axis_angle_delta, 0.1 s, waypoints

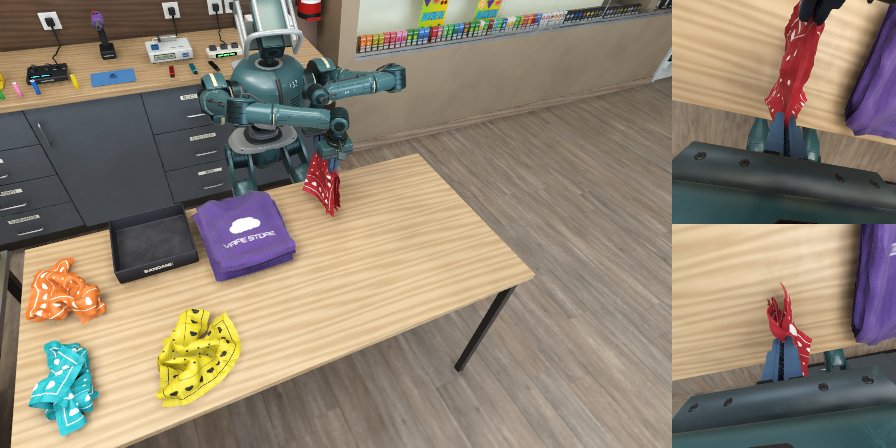R 452 75 218, -10 -1 -99, 0 -100 1, 3. L 328 77 217, 11 0 -99, -1 -100 0, 4. Base. Camera 1452 -442 1102, -61 34 -72, 43 90 6

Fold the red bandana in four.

right position: 0.0 0.0 0.0; rotation: -0.88 0.35 -0.33 0.4; gripper: 0.0
left position: -0.1 0.0 0.0; rotation: -0.92 0.40 0.03 0.6; gripper: 0.6
base: -0.4 -7.1 0.0
